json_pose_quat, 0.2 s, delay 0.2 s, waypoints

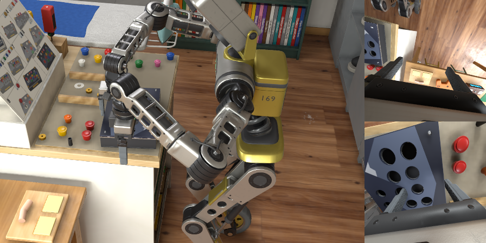R 446 58 933, 0 0 -100, 100 6 0, 93. L 356 380 1081, 0 0 -100, 0 100 0, 110. Base. Camera 160 1415 2071, 3 -76 -65, -100 -7 4
{"right": {"position": [0.446, 0.058, 0.933], "rotation": [0.000, 0.686, 0.728, 0.000], "gripper": 0.093}, "left": {"position": [0.356, 0.380, 1.081], "rotation": [0.002, 0.000, 1.000, 0.000], "gripper": 0.110}, "base": [0.000, 0.000, 0.000]}

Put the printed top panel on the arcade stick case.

{"right": {"position": [0.446, 0.058, 0.934], "rotation": [0.001, 0.691, 0.723, 0.000], "gripper": 0.103}, "left": {"rotation": [0.001, 0.002, 1.000, -0.007]}}
